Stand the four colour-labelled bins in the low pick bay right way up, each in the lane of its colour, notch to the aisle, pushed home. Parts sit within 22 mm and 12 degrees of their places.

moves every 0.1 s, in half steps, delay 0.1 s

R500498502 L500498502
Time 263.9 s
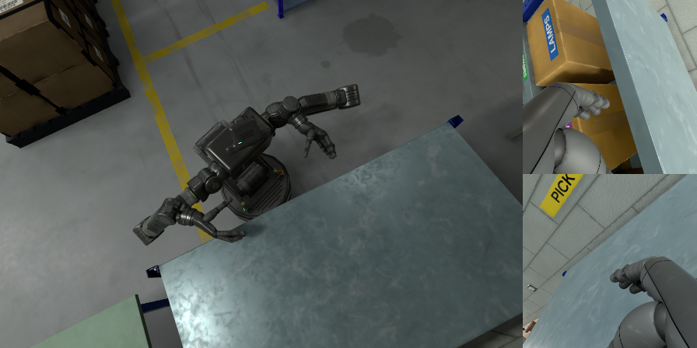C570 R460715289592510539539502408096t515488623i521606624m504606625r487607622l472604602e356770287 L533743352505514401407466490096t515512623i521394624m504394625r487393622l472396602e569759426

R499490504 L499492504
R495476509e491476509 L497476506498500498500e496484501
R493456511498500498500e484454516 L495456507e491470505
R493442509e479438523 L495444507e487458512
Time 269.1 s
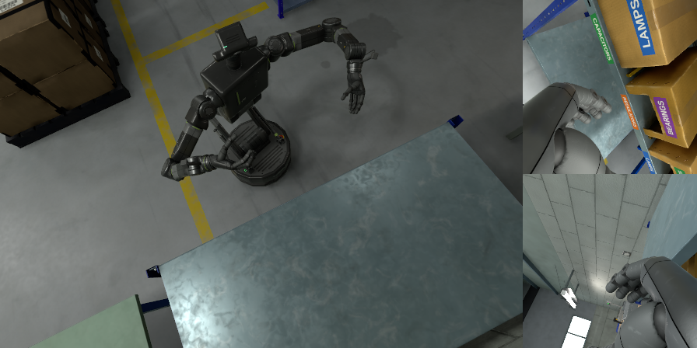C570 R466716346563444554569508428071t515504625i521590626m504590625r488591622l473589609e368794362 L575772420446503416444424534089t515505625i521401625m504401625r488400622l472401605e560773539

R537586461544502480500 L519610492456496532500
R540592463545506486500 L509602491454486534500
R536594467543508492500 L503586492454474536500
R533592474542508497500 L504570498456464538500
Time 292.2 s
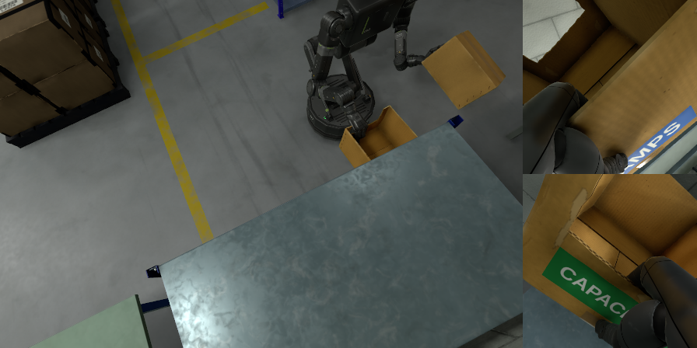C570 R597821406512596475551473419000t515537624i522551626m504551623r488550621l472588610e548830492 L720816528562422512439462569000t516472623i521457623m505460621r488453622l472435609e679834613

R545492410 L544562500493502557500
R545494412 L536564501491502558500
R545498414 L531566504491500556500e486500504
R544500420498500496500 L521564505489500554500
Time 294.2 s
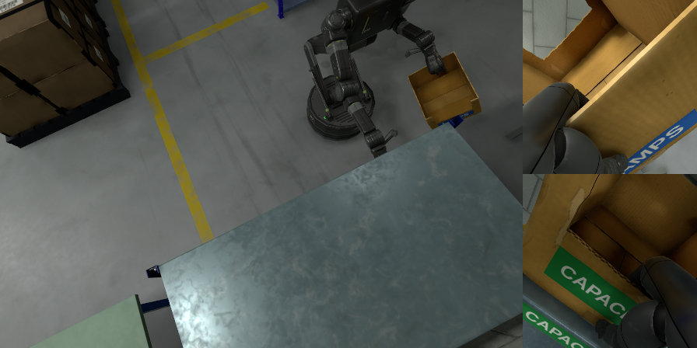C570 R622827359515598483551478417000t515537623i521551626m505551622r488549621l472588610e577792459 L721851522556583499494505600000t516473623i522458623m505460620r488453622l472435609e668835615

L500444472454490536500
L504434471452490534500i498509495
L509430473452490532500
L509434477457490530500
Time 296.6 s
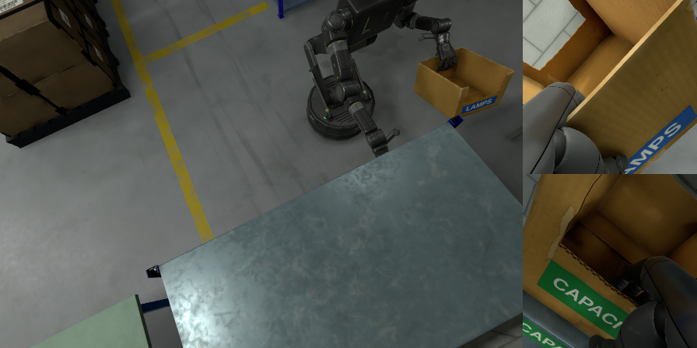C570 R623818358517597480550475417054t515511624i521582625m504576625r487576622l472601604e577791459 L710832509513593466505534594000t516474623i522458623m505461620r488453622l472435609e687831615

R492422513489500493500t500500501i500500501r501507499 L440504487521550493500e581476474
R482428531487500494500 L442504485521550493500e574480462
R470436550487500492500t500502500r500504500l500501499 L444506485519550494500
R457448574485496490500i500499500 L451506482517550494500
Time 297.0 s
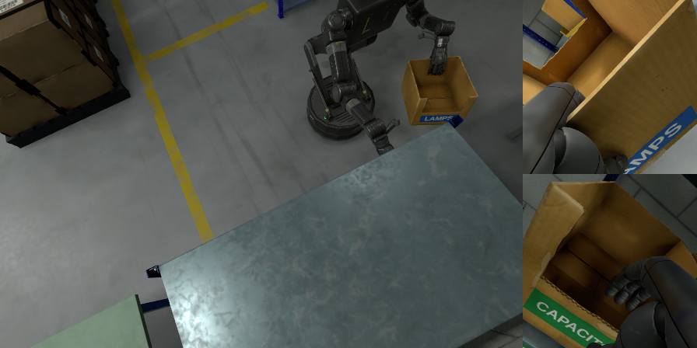C570 R619803365521593471549464420054t515512624i521582625m504581625r488581621l472603603e572799462 L698834506508597478540517590000t516474623i522458623m505461620r488453622l472435609e704826607

R450462597483490492500l500499500 L459512479514552496500
R460476610484476498500e442576552 L472518471508554499500
R480486615488460503500l500501500 L484522466504552503500
R498496623491446507500l500501500 L491524465501552504500e518498439
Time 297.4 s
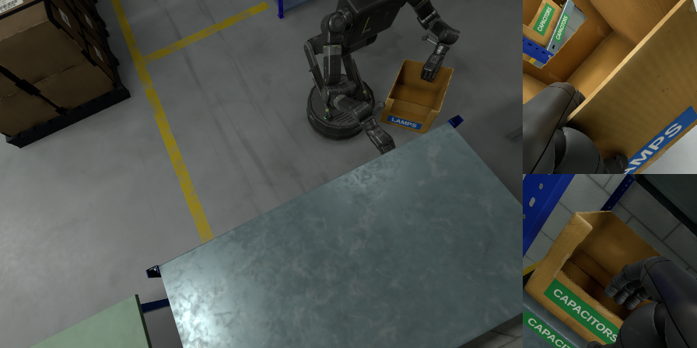C570 R612799388529590466563456436053t515513624i521581625m504581625r487582622l472601604e560814472 L692838500502599484572510569000t516474623i522458623m505461620r488453622l472435609e714823595

R508502628493438511500l500499500 L495526464499550504500e508500438
R510504628494434513500l500497501 L497526462499550506500e506500433
R510504628496434513500l500498501 L499526462499552506500
R510510626500436514500l499499500 L497526464499548506500
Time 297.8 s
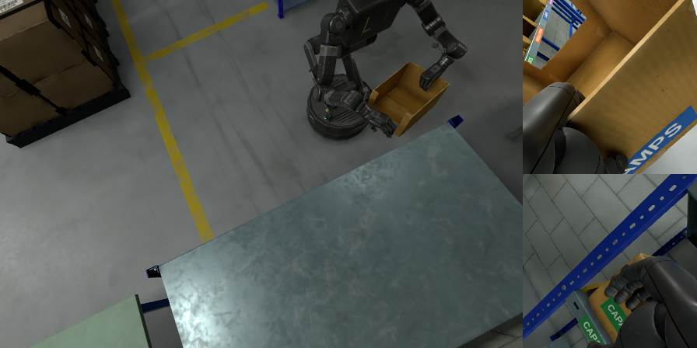C570 R614800411533591474586459469053t515513624i521581625m504581625r487582622l473596607e550819477 L692844493494599485590512542000t516474623i522458623m505461620r488453622l472435609e716822580

R510514630502436514500l499499500 L496522468499544504500
R509522634504436514500l500498501e486510516 L497514478500532502500
R509530636506436513500l500499500e494514517 L498508488500520502500t500474491
R511532636508436513500l500499500e488510514 L499502496498510502500
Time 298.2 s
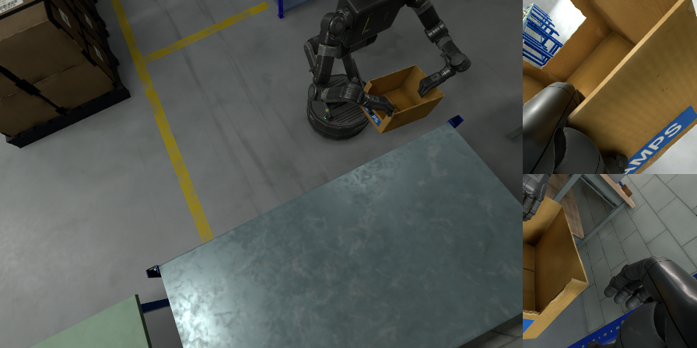C570 R616805439532594490595469509053t515513624i521581625m504581625r487582622l473592608e546821481 L691848488489599488597514520000t516474623i522458623m505461620r488453622l472435609e716821569

R510532630510440513500l500498501e471498508
R507524600507454509500l500497501e466490500
R503516568507468505500l500496501e469486498
R500508534e483490496
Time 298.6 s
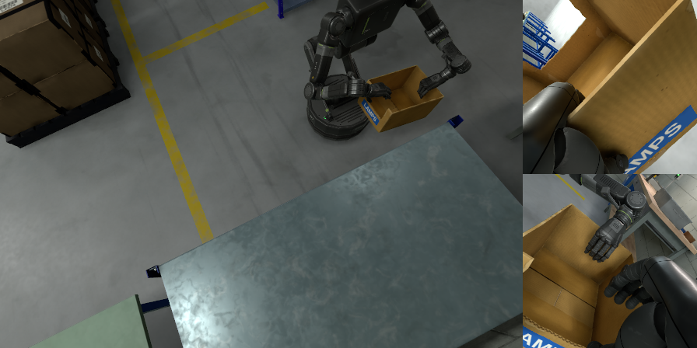C570 R618810461526597504588475539053t515513624i521581625m504581625r487582622l473589609e540820481 L691848487488599487597514518000t516474623i522458623m505461620r488453622l472435609e716821568

Rl500496500
R500498502502498500500l500496500
hold
R500498502500500500500
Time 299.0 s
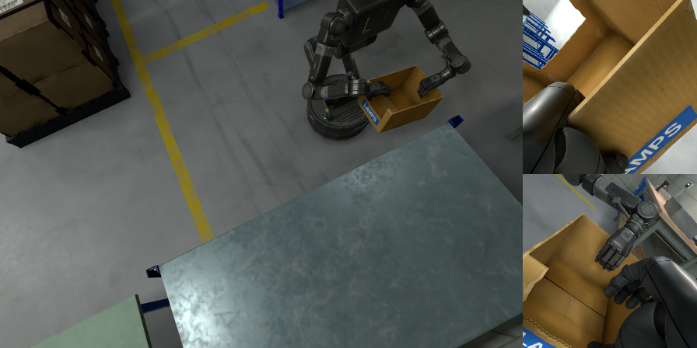C570 R618810462525597506587475542053t515513624i521581625m504581625r487582622l473584609e539819481 L691848487488599487597514518000t516474623i522458623m505461620r488453622l472435609e716821568

hold
hold
R499498504
R497496504
hold
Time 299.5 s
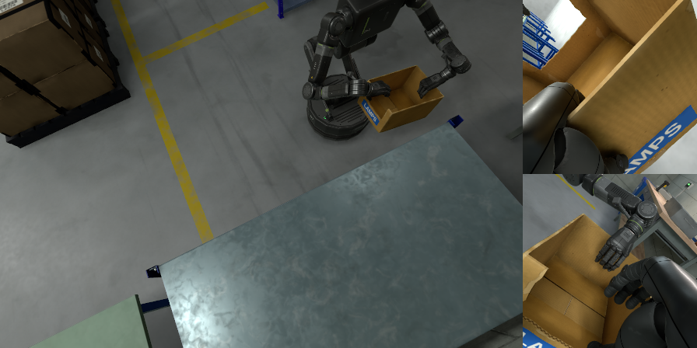C570 R617810462525597506588475541053t515513624i521581625m504581625r487582622l473584609e539819481 L691848487488599487597514518000t516474623i522458623m505461620r488453622l472435609e716821568

R498498502 L498496502
hold
hold
R502510502t500505500i500495500m500495500r500495500l500495500
R502524502498500502500
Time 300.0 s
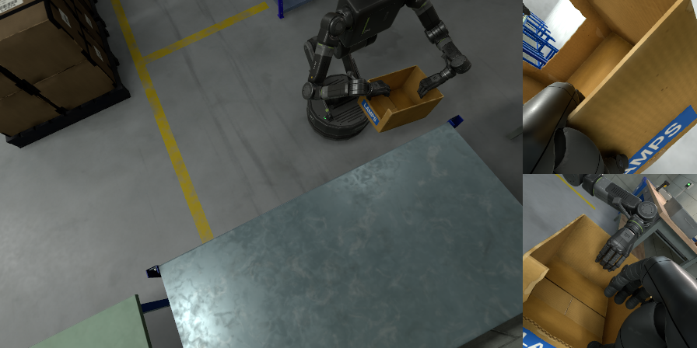C570 R618811462525597505587475541052t515513624i521580625m504580625r487581622l473583609e539820482 L691848487488599487597514518000t516474623i522458623m505461620r488453622l472435609e716821568

R504542501499500504500i500495500m500495500r500495500l500495500
R508556499499500504500t500504500i500495500m500495500r500495500l500495500
R510568499499500506500i500495500m500495500r500495500l500495500
R510572499497500506500t500503500i500495500m500495500r500495500l500495500
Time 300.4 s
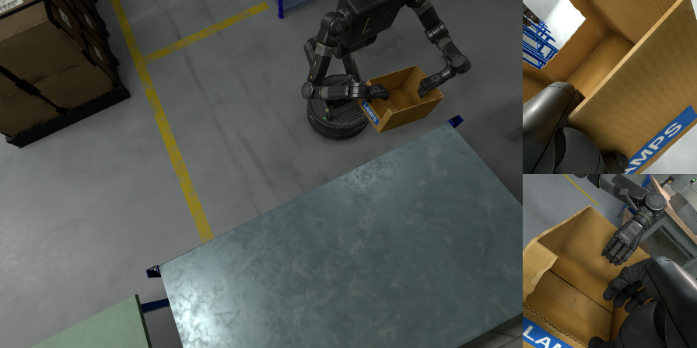C570 R619823462522597505588478541039t515519624i521573625m504573625r487574622l473575609e538822486 L691848487488599487597514518000t516474623i522458623m505461620r488453622l472435609e716821568

R508570499497498504500t500503500i500495500m500495500r500495500l500495500
R506566499499498504500t500504500i500495500m500495500r500495500l500495500
R502560500499500504500t500504500i500495500m500495500r500495500l500495500
R498556498497502504500t500504500i500495500m500495500r500495500l500495500e501512522
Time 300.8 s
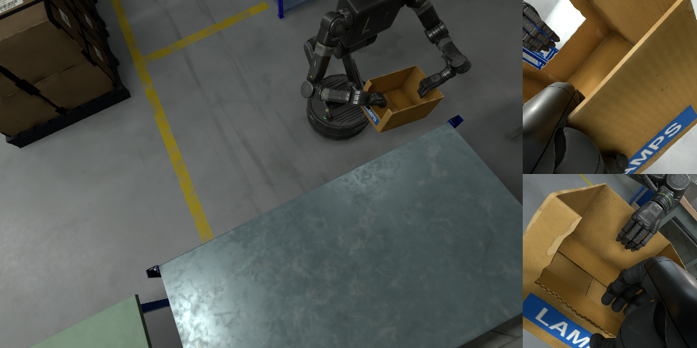C570 R620837461518598504589482542029t515523624i521567625m504567625r487568622l472569609e537825490 L691848487488599487597514518000t516474623i522458623m505461620r488453622l472435609e716821568

R496552497497500504500t500504500i500495500m500495500r500495500l500495500
R494548497499500504500t500504500i500495500m500495500r500495500l500495500
R494546499499500504500t500504500i500495500m500495500r500495500l500495500
R496540499499500504500t500504500i500495500m500495500r500495500l500495500
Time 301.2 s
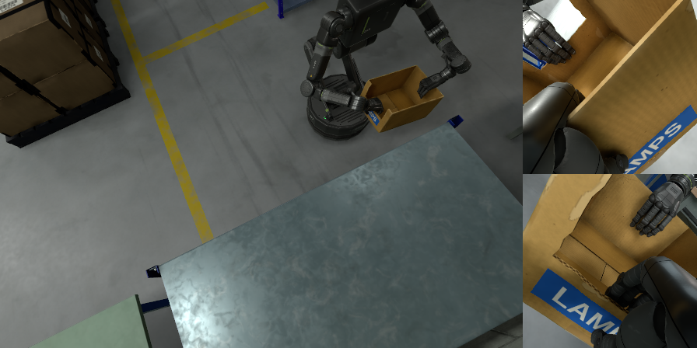C570 R619847460515599503589485542020t515527624i521562625m504562625r487562622l472564609e537827494 L691848487488599487597514518000t516474623i522458623m505461620r488453622l472435609e716821568

R498530498t499504500i500495500m500495500r500495500l500495500
R498520498t499504500i500494500m500495500r500495500l500495500
R498510500498500500500t500505500i500494500m500495500r500495500l500495500
Rt500505500m500495500r500494500l501500500
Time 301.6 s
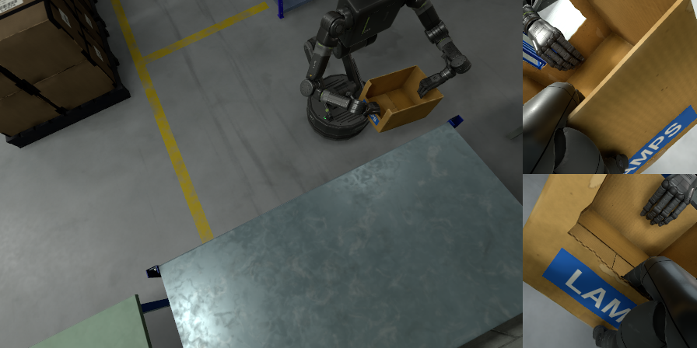C570 R619854460514599502589487543008t515532624i521555626m504555625r487555622l472557609e537828495 L691848487488599488597514518000t516474623i522458623m505461620r488453622l472435609e716821568

Rt500505500i500500499m500495500 L500496502
Rt500505500m500499499
Rt500503500m500500499r500499499 Lt499480494i498506497m501508494
Rt501512496i500491498m500495498r501496498l500499500 Lt500493498i499502499m500503498
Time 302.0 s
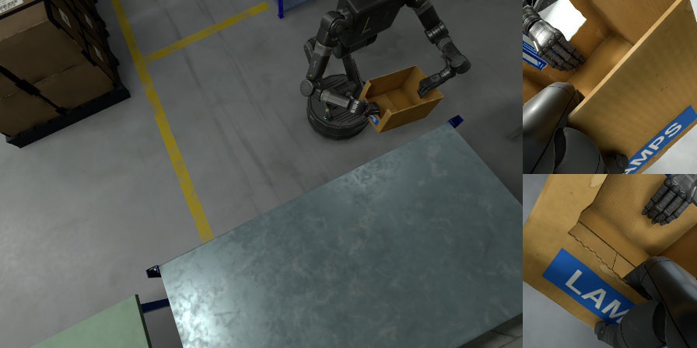C570 R619854460514599501589487543003t515536625i521555625m504553626r487553622l473558609e537828495 L691848487489599488597513518000t516474623i522458623m505461620r488453622l472435609e716821568

Rt503523490i499484495m501490496r501494498 L500494502t500501500i500499500m500499500
Rt504532483i498479491m501487494r501494497l500498499 L500492502t500501500m500499500r500498500l500498500
Ri498481491m501489494r501494497 Lt500502500i501499501m500499500r500497500l500497500
R498496502t504532484i498481491m501488494r501494497 L500494502t500502500i501498501m500498500r500496500l500496500
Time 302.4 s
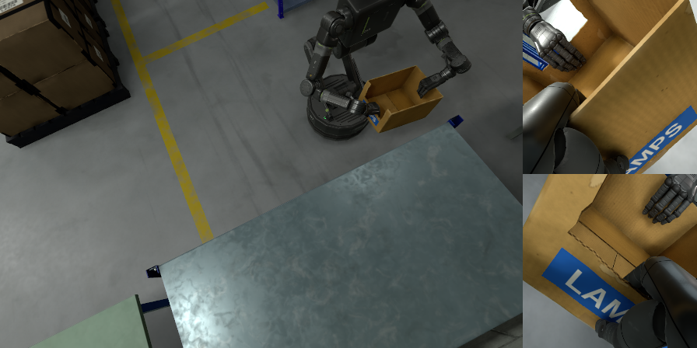C570 R619854460513599501590488543000t515538624i522552625m504552626r487552622l473556609e537828495 L691847487488598487597514518004t516476623i522455623m505459621r488452622l472434609e716821568

Rm501489494r501495498 L500494502t500505500i501493501m499491502r500492500l500494500
L500482502t499508501i501483502m499476504r500480501l500490500
L498466502t499512501i502475502m499474504r500478501l500485501
L498442502t499514501i501473501m500476502r500478500l500482500
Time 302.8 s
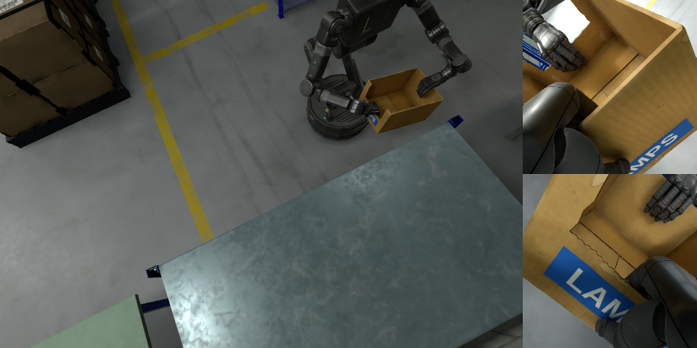C570 R619854460513599501590488543000t515538624i519552625m505551625r487551621l473556608e537828495 L691845488488598487597515518022t516482624i523445625m504443624r488438622l472425609e717820568

L498420502t500516500i499477500m500480501r500481499l501486499
L500408500t500517500i497479500m500482501r500486500l501488497
R496496501500504498500 L502406502t500511500m500484500r500487500
R488494500499512496500 L511410507t500504500l500495498
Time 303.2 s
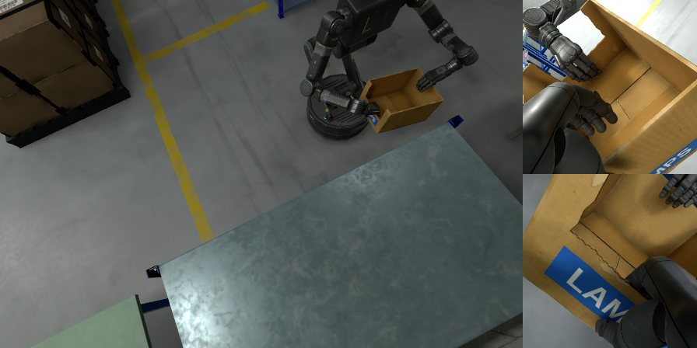C570 R619854460513599501590488542000t515538624i519552625m505551625r487551621l473556608e536828495 L691826488488598487597515518074t515503625i522412626m504415626r488414622l473405607e721815563

R478490499499520492500 L524418513498502498500t500498500l500499500e538454495
R466488498497530488500 L551450522495502493500t500496500i500499499l500501500e545454521
R456486500496540486500 L582486526492498483500t500496500l500503501
R450484500496548484500e448508585 L595532518488490467500t500496500l500503501
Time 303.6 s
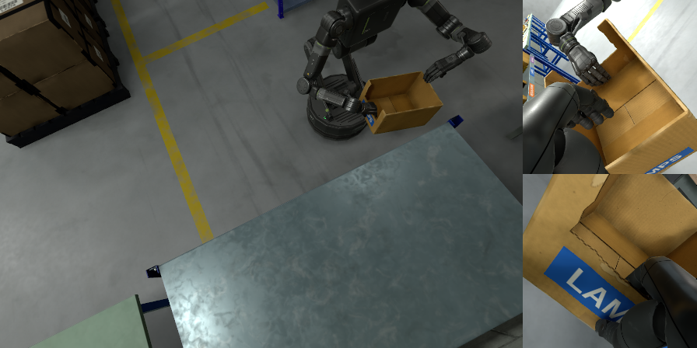C570 R613852459517599497595485527000t515538624i519552625m505551625r487551621l473556608e528829504 L699816490492598485598511517075t515500625i521410626m504410625r488409622l473406607e729806566

R443480497494552483500e454506599 L598564506484484454500
R441482495494554483500 L596574496481480446500
R443482495494554483500 L597566490477478444500l499497499
R447482495494552483500 L599554487473476445500
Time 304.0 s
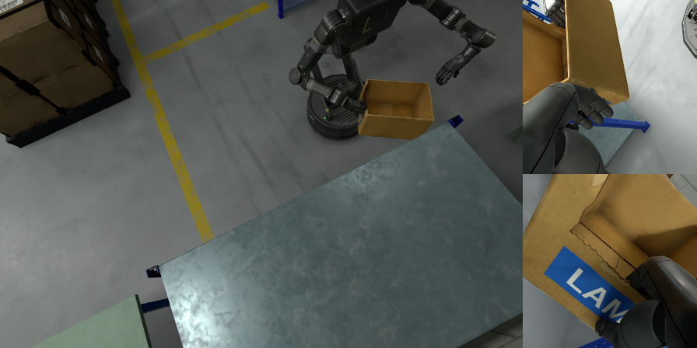C570 R601848458525595483595473486000t515538624i519552625m505551625r487551621l473556608e520829524 L724829490531591473592478532072t515497625i521410625m504410625r488409622l473411609e731805579

R448478490494550485500 L597544486471476445500
R451468482494552485500e523512584 L593528486471474445500e490514546
R454458474494554485500e541518571 L589516489471474447500e480526537
R459450465492554483500e555524553 L588504495471474445500e476528533
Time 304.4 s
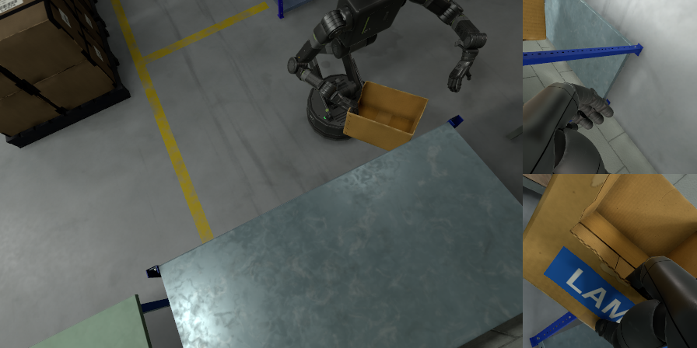C570 R590842454526592470580462453000t515538624i519552625m505551625r487551621l473556608e523832541 L746835488568566466571455554072t515497625i521410625m504410625r488409622l473409609e729808588

R463446460492554483500e565526536 L585494499471472443500
R467450464494548485500e559522519 L573484505473474443500
R474456469495540489500t503533484i500480491m500490495r501497499e533512506 L564478510475474443500
R481468476495528493500e514504498 L550472516479476442500
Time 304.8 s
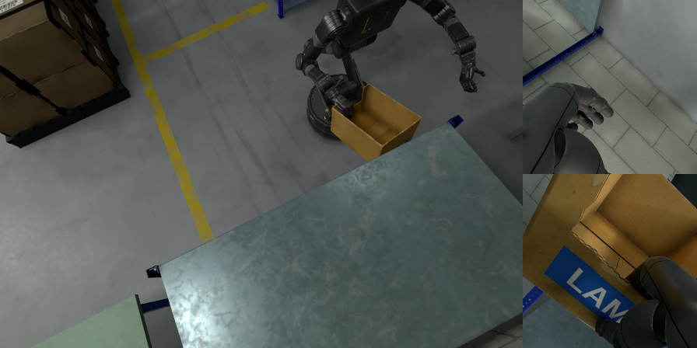C570 R583832446522588458555454431000t515538624i520552625m505551625r488550621l473556608e534836546 L763831489592527473538444574072t515497625i521410625m504410625r488409622l473409609e723814594

R488478483495520495500e506502499 L539466519485478441500
R493490493498510496500 L523464521490480439500
R500494498 L509462521496480436500
R500498500498500498500 L492462515502484435500
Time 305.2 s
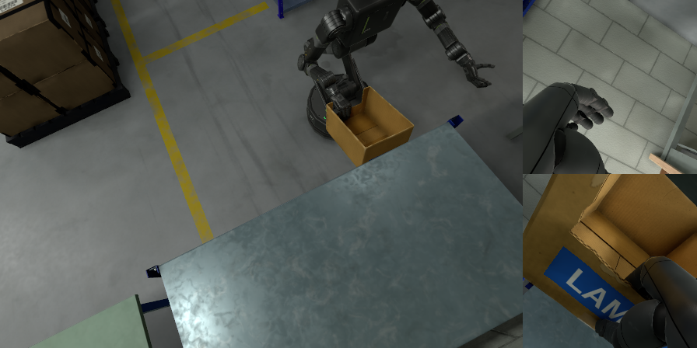C570 R581829444520587455548452426000t515538624i520552626m505551626r488551622l473556608e534836545 L769822494598483486501442581072t515497625i521410625m504410625r488409622l473409609e714823594

L474464505510488436500
L457468493518494437500
L445476483526496438500
R500498500496500499500 L436486470533500441500
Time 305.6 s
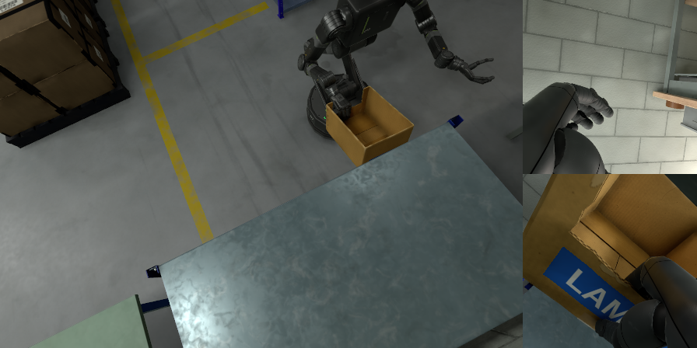C570 R581829444520587455548451427000t515537624i520552626m505551626r488551622l473556608e534836545 L761814493581444486470439573072t515497625i521410625m504410625r488409622l473409609e708827592

L430498458538504447500
L427510449540508453500
L426518445543510458500
L442518453534508469500
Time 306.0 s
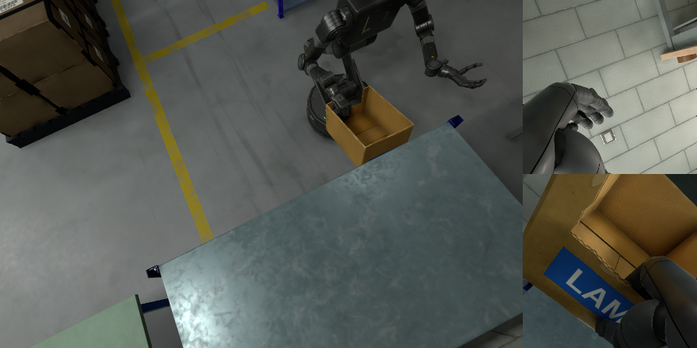C570 R581829444520587454547451427000t515537624i520552626m505551626r488551622l473556608e534836546 L745815482557426464450434556072t515497625i521410625m504410625r488409622l473409609e707829587

L462512469524506481500
L482506484
L495500495504502498500
L500500500
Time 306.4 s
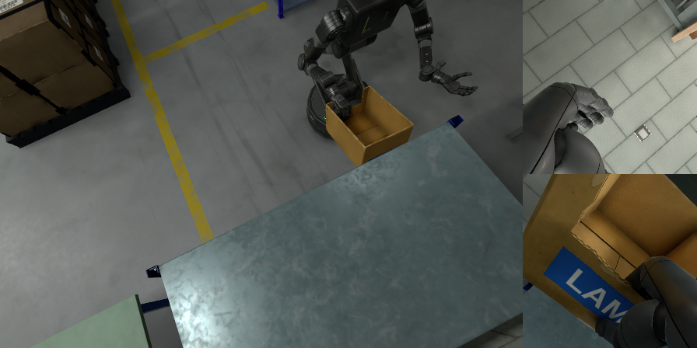C570 R581829444520587454547451427000t515537624i520552626m505551626r488551622l473556608e534836546 L739817478549426454446433551072t515497625i521410625m504410625r488409622l473409609e706829586

hold
hold
hold
R502496498 L502500498
R501496496
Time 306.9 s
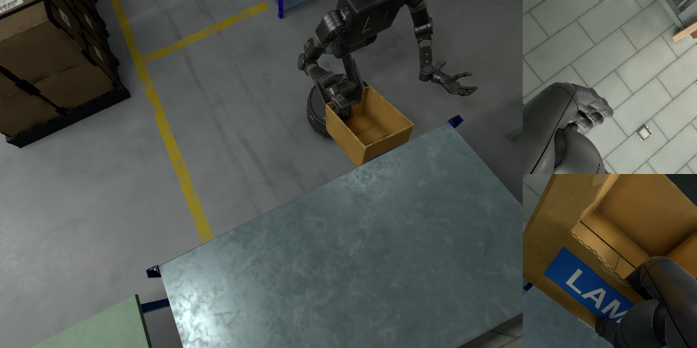C570 R581829444520587454547451427000t515537624i520552626m505551626r488551622l473556608e535836546 L739817478549426454446433551072t515497625i521410625m504410625r488409622l473409609e706829586

hold
hold
hold
B500498500
R502498500 B500493500
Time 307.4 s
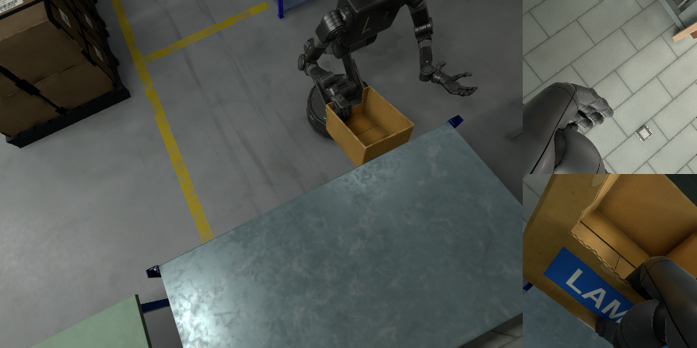C570 R581829443520587454547451427000t515537624i520552626m505551626r488551622l473556608e534836545 L739817478549426454446433551072t515497625i521410625m504410625r488409622l473409609e706829585

B500486500
B500479500
B500472500
B500465501
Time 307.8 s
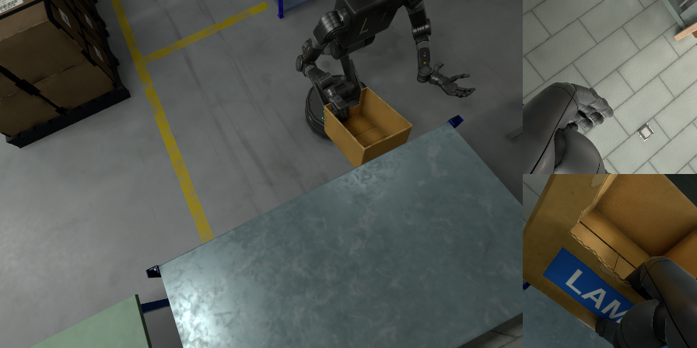C570 R574829439520587454547451427000t515537624i520552626m505551626r488551622l473556608e527836542 L732818474549426454446433551072t515497625i521410625m504410625r488409622l473409609e699829582

Ri499480490m500491495r500498499 B500458501
B500453501
B500447500
B500443500
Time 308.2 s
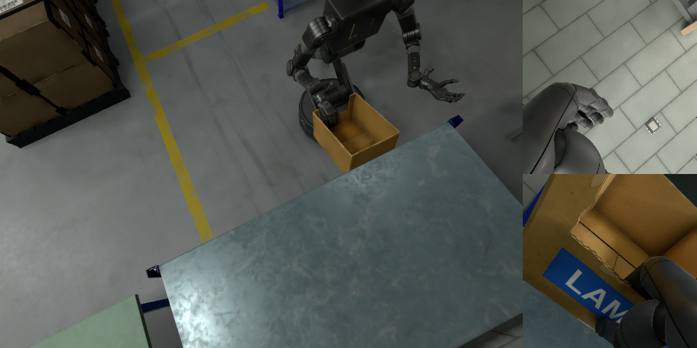C570 R559829432520587454548451427000t515537624i521551625m504551626r488552622l473556608e509836533 L717817467549426454446433551072t515497625i521410625m504410625r488409622l473409609e680829573

B500439500
B500436501
B500433501
B500432501
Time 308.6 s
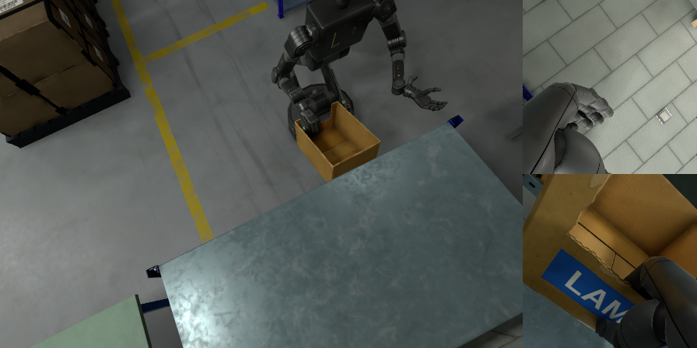C570 R531829418520587454548451427000t515537624i521551625m504551626r487552622l473556608e484836520 L689817453549426454446433551072t515497625i521410625m504410625r488409622l473409609e655829561

B500429501
B499429501
B499430501
B500430501
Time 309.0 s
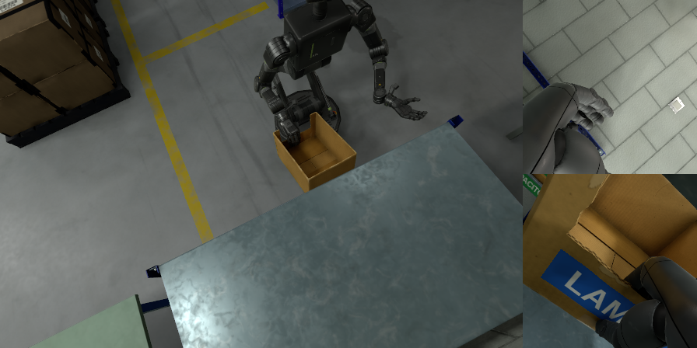C570 R504829405520587454548451427000t515537624i521551625m504551626r488552622l473556608e456836507 L662817440549426454446433550072t515497625i521410625m504410625r488409622l473409609e628829548

B500433501
B500435500
B500439500
B500443501
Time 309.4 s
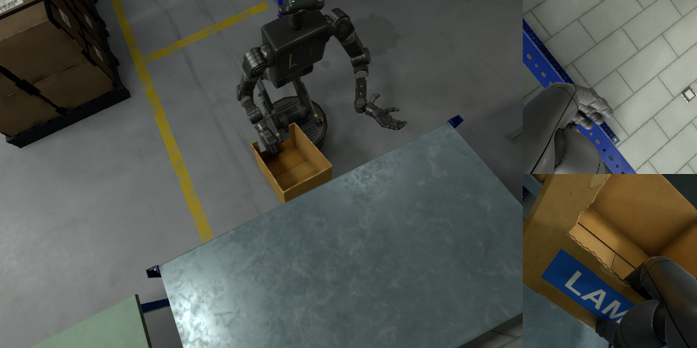C570 R481830394521587455548451427000t515537624i521551625m504551626r487552622l473556608e431836494 L639817429549426454446433550072t515497625i521410625m504410625r488409622l473409609e602829536

L504500501 B500447501
B500453500
B500460500
B500466501
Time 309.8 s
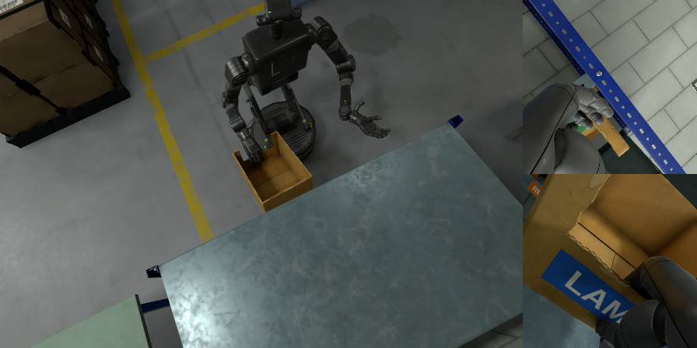C570 R461830384521587455548451428000t515537624i521551625m504551626r488552622l473556608e412836485 L619817420549426455445433550072t515497625i521410625m504410625r488409622l473409609e583829527

B500472501
B500479500
B500486500
B500493500
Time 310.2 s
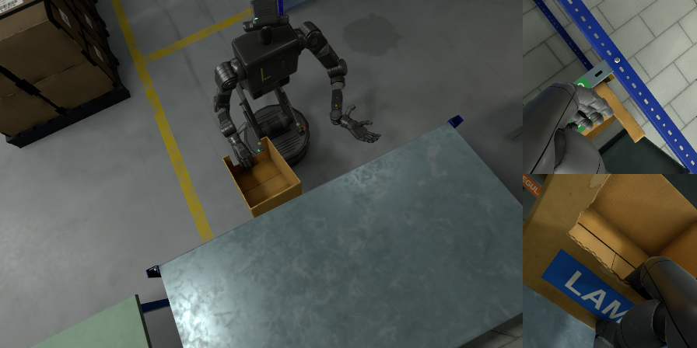C570 R451830379521587455548451428000t515537624i521551625m504551626r488552622l473556608e404836480 L609817415549426455445433550072t515497625i521410625m504410625r488409622l473409609e575829522

hold
hold
hold
hold
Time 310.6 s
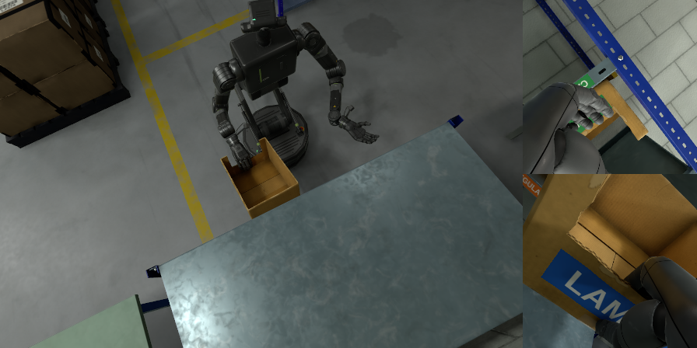C570 R451829378521587454548451428000t515537624i521551625m504551626r487552622l473556608e403836480 L609818415550426455445433550072t515497625i521410625m504410625r488409622l473409609e574829522

R498492486504502501500
R500486472508502503500
R508478451513502506500
R514476436517502508500
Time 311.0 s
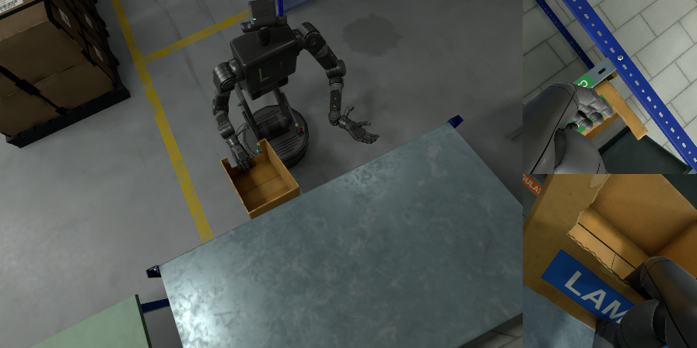C570 R451828375518589459548455425000t515537624i521551625m504551626r488552622l473556608e404837469 L609817415550426455445433550072t515497625i521410625m504410625r488409622l473409609e574829522

R522472421515502506500
R529474414511502505500
R539476412508502503500
R541478412504500503500e545476397
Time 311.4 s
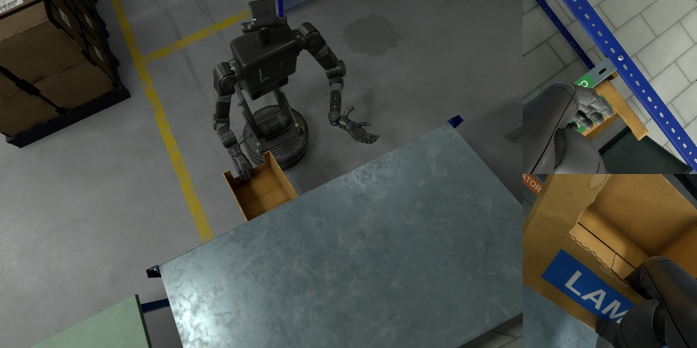C570 R457823356513595470549468419000t515537624i521551625m504551626r487552622l473556608e409834441 L609817414550426455445433550072t515497625i521410625m504410625r488409622l473409609e574829522

R543482414502500502500e547474413
R543484414500500500500e546470422
R542488416e544468434
R540494418498500498500e543468442 L500498502
